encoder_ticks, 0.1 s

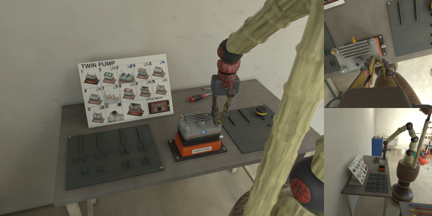R joints -10 -6 32 109 0 45 16, 463 75 972, 0 0 -100, -10 -100 0, 22. Torso joints 175. Base. Camera -275 417 1582, 80 -12 -59, -15 -99 0
1936,1978,2412,3285,2045,2561,2227,22,175,0,0,2048

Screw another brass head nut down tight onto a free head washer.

1933,1978,2412,3286,2046,2559,1900,22,175,0,0,2048
